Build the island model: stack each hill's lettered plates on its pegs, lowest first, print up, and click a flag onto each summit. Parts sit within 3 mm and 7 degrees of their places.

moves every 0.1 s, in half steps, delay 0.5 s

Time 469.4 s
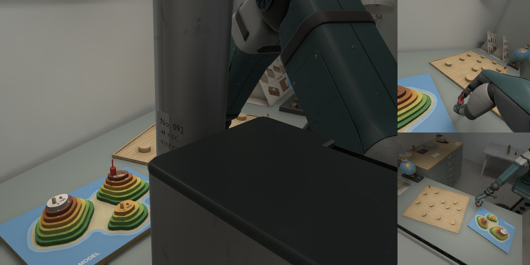C524 R487611450461592507511497599005t515530624i516554625m506545563e530501362

R446490436500484500500
R469494464
hold
hold
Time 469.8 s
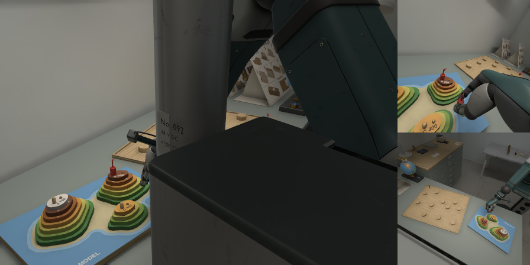C524 R470607429460592500495498600005t515530624i516554625m506545563e524494352

R498500499
hold
hold
hold
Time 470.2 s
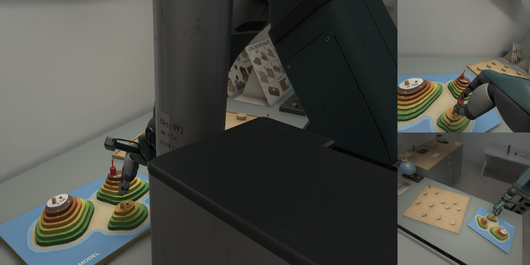C524 R461605418461592497486497599005t515530624i516554625m506545563e521491345

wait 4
R498516500t502509498i501493498
R498532500
R498536500
R498526500
R500520500
